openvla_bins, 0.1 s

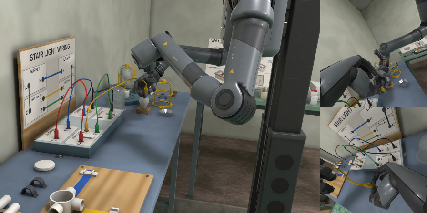R -56 -50 1416, 16 65 -74, -91 38 14, 0, tips 16 34 108, 25 55 109, 6 45 64, -14 43 57. L -40 -126 1330, 4 62 78, 16 77 -62, 27, tips 17 -25 123, 25 -68 124, 6 -69 125, -13 -41 67. Base. Camera 1366, 6 -95 -30

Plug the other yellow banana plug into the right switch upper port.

128 128 128 128 128 128 1 128 128 128 128 128 128 128 128 128 128 128 128 128 131 132 127 127 129 72 128 128 128 128 128 128 128 128 128 128 128 128 128 128 128
